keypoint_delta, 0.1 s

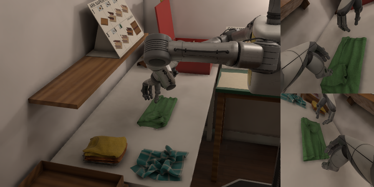R 132 804 1707, -2 100 -2, -84 -3 -54, 35, tips 14 25 134, 25 77 136, 7 76 136, -11 77 131. L 38 784 1501, 0 100 -1, 55 -1 -84, 36, tips 14 -24 134, 25 -77 135, 6 -77 135, -11 -77 132. Base. Camera 888, -2 45 89, 100 4 0

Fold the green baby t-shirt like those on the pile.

R507496498502500503495499498t500500501i500500500m500500500 L507495498501501497496500505t500500500i500500500m500499500 B500500500
